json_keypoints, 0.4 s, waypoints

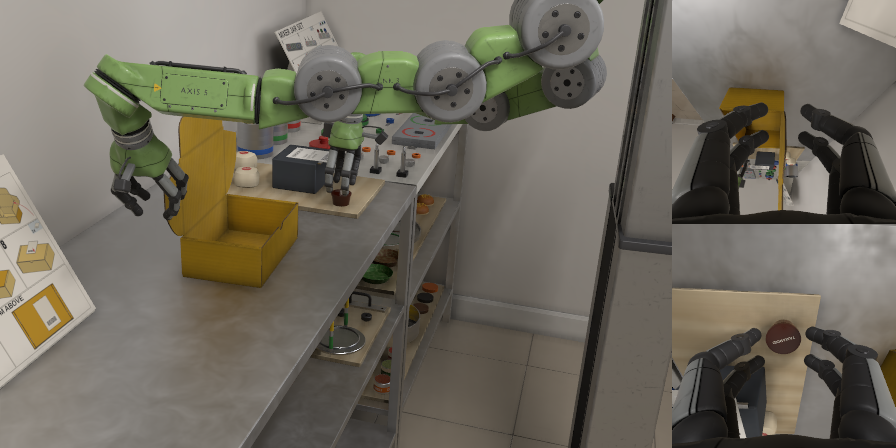R 494 -306 61, 8 0 -100, 1 100 0, 49, tips 18 -33 146, 18 32 147, -18 32 147, -18 -32 147. L 695 221 189, 1 -44 -90, 100 3 0, 36, tips 18 26 147, 18 -26 147, -18 -26 147, -18 26 147. Base. Camera 111 1438 720, 20 -90 -39, -97 -23 3
{"right": {"points": [484.2, -306.3, 181.1, 493.4, -340.8, 61.5, 494.0, -272.0, 61.5], "thumb": [18.4, -32.6, 146.4], "index": [18.4, 32.3, 146.8], "middle": [-18.4, 32.4, 146.8], "ring": [-18.4, -32.3, 146.7]}, "left": {"points": [693.6, 273.6, 296.9, 723.2, 221.8, 189.1, 667.5, 220.0, 189.1], "thumb": [18.3, 25.8, 146.8], "index": [18.4, -25.9, 147.0], "middle": [-18.4, -26.2, 147.1], "ring": [-18.4, 25.9, 146.6]}, "base": [0.0, 0.0, 0.000]}

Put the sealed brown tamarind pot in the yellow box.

{"right": {"points": [482.7, -305.8, 154.7, 492.3, -340.7, 35.1, 493.0, -271.6, 35.0], "thumb": [18.4, -32.8, 146.4], "index": [18.4, 32.9, 146.8], "middle": [-18.4, 32.7, 146.8], "ring": [-18.4, -32.9, 146.7]}, "left": {"points": [693.4, 273.9, 296.9, 723.0, 222.1, 189.1, 667.2, 220.3, 189.1], "index": [18.4, -26.0, 146.9], "middle": [-18.4, -25.9, 147.0], "ring": [-18.4, 25.8, 146.6]}, "base": [-0.1, 0.1, 0.000]}
